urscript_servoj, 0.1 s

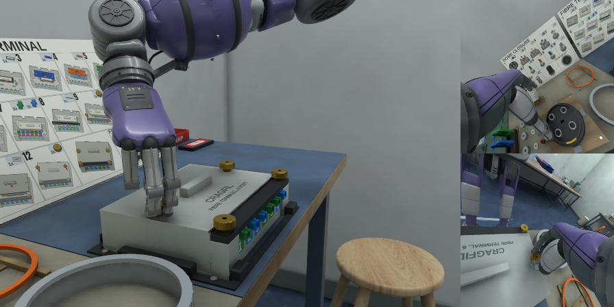R joints 75 9 -80 57 101 -81 -96, 423 35 72, 0 0 -100, -73 68 0, 14, tips 15 33 124, 24 62 125, 5 61 124, -10 41 60. L joints 64 91 -57 125 61 -54 43, 412 353 255, 0 0 -100, -100 0 0, 96, tips 15 12 123, 21 -106 124, 4 -106 125, -13 -107 122. Torso joints 512. Base. Camera 156 400 245, 41 -88 -25, -91 -42 -1
servoj([1.3038, 0.1599, -1.3935, 0.9909, 1.7566, -1.4067, -1.6831]) # right
rq_move(219) # right
set_thumb([0.015, 0.033, 0.124]) # right
set_index([0.024, 0.062, 0.125]) # right
set_middle([0.005, 0.061, 0.124]) # right
set_ring([-0.010, 0.041, 0.060]) # right
servoj([1.1157, 1.5813, -1.0015, 2.1740, 1.0733, -0.9507, 0.7580]) # left
rq_move(0) # left
set_thumb([0.015, 0.012, 0.123]) # left
set_index([0.021, -0.106, 0.124]) # left
set_middle([0.004, -0.106, 0.125]) # left
set_ring([-0.013, -0.107, 0.122]) # left
set_torso([0.512])
set_base([0.000, 0.000, 0.0000])

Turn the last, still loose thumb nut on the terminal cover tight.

servoj([1.2790, 0.2245, -1.3736, 1.0967, 1.7341, -1.3120, -1.5184]) # right
rq_move(253) # right
set_thumb([0.019, 0.058, 0.114]) # right
set_index([0.021, 0.048, 0.120]) # right
set_middle([0.005, 0.051, 0.120]) # right
set_ring([-0.010, 0.041, 0.057]) # right
servoj([1.1155, 1.5816, -1.0016, 2.1749, 1.0727, -0.9508, 0.7588]) # left
